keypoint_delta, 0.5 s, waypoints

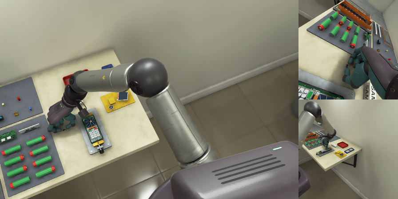R -287 1093 491, 6 99 -13, -92 0 -38, 6, tips 18 31 106, 18 62 108, 7 43 71, -10 41 62, -21 39 57. Base. Camera 1089, 3 87 50, 100 -3 0

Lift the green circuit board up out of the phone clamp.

R504467500519499508483499493t498486501i498514500m500500503r500500503l500500503
